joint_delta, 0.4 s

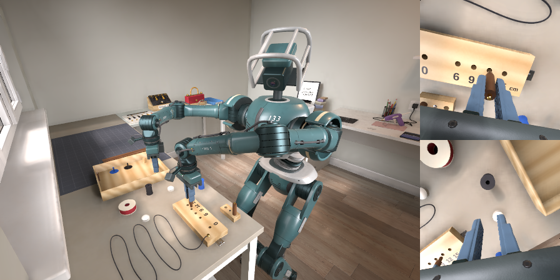R joints 92 47 -86 90 -88 96 -111, 506 -250 134, -1 0 -100, -42 -91 0, 22. L joints 105 2 -112 79 110 -73 70, 465 -42 85, 0 0 -100, 0 -100 0, 15. Torso joints 288. Base. Camera 789 539 604, -55 -74 -39, -80 60 -3

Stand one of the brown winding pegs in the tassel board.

L476497489495482517502485 B500500500
